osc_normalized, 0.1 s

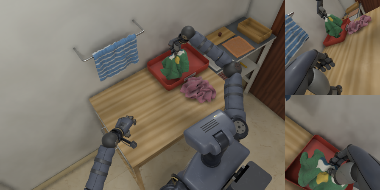R 616 -415 1064, -14 2 -99, 97 -18 -14, 0, tips 16 46 122, 22 59 126, 4 56 124, -13 52 121, -28 54 109. L 453 107 1005, 11 -24 -97, -41 87 -26, 50, tips 15 -14 124, 21 -79 125, 4 -79 125, -13 -80 121, -28 -82 109. Base. Camera -59 385 2099, 47 -35 -81, -68 -73 -8

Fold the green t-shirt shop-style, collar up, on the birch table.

[0.000, 0.000, 0.000, 0.000, 0.000, 0.000, 1.00, 0.000, 0.000, 0.000, 0.000, 0.000, 0.000, 0.000, 0.000, 0.000, 0.000, 0.000, 0.000, 0.000, 0.000, 0.000, 0.000, 0.000, 0.000, 0.000, 0.000, 0.000, -0.05, 0.000, 0.000, 0.000, 0.000, 0.000, 0.000, 0.000, 0.000, 0.000, 0.000, 0.000, 0.000, 0.000, 0.000, 0.000, 0.000, 0.000, 0.000]
